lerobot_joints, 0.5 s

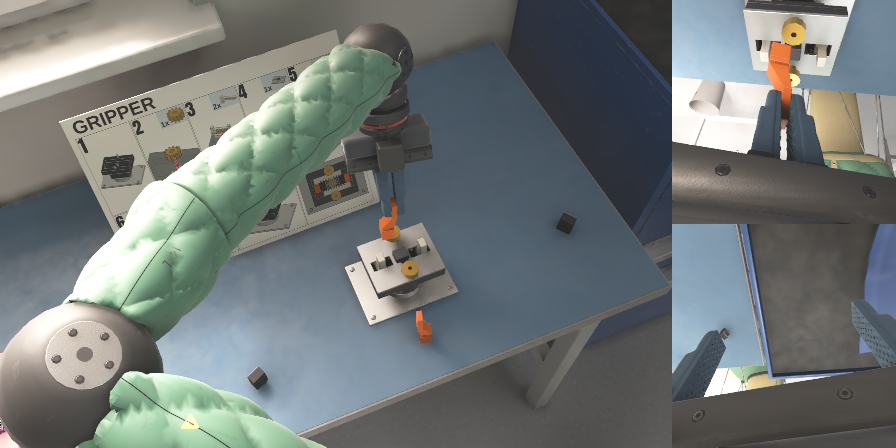R joints 112 54 -91 96 -75 105 -136, 774 -354 364, 0 0 -100, 0 -100 0, 110. L joints 116 35 -117 103 125 -94 40, 687 144 188, -41 14 -90, -33 -95 0, 7. Torso joints 519. Camera 257 397 969, 49 -19 -85, -48 -88 -8
{"right_j1.pos": 111.9, "right_j2.pos": 54.2, "right_j3.pos": -90.5, "right_j4.pos": 96.3, "right_j5.pos": -75.5, "right_j6.pos": 105.3, "right_j7.pos": -136.0, "right_grip.pos": 100, "left_j1.pos": 116.3, "left_j2.pos": 34.6, "left_j3.pos": -116.8, "left_j4.pos": 103.0, "left_j5.pos": 125.3, "left_j6.pos": -94.2, "left_j7.pos": 40.3, "left_grip.pos": 6, "t1.pos": 519.4}

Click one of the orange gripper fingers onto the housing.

{"right_j1.pos": 111.8, "right_j2.pos": 54.2, "right_j3.pos": -90.6, "right_j4.pos": 96.1, "right_j5.pos": -75.5, "right_j6.pos": 105.3, "right_j7.pos": -136.2, "right_grip.pos": 100, "left_j1.pos": 116.2, "left_j2.pos": 39.2, "left_j3.pos": -116.6, "left_j4.pos": 105.8, "left_j5.pos": 127.2, "left_j6.pos": -92.7, "left_j7.pos": 49.5, "left_grip.pos": 0, "t1.pos": 519.5}
